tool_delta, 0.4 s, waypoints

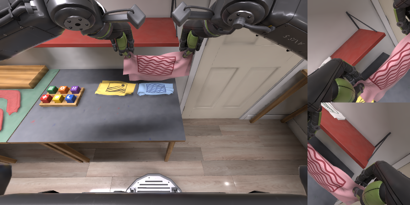R 107 223 379, -3 98 17, -21 -18 96, 0, tips 17 45 122, 21 59 126, 4 57 125, -13 51 121, -28 53 110. L -87 226 377, 5 98 18, -21 19 -96, 0, tips 18 -48 120, 22 -61 126, 4 -56 124, -12 -54 122, -28 -56 109. Base. Head 0 52. Camera 604, 0 79 61, 100 0 0

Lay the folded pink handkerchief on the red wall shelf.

R432525360481500500500t501521489i498480492m500492496r500501500l500501500 L563449364520500500500t501481490i498518493m500506498r500500500l500501500 B500500500 E500500
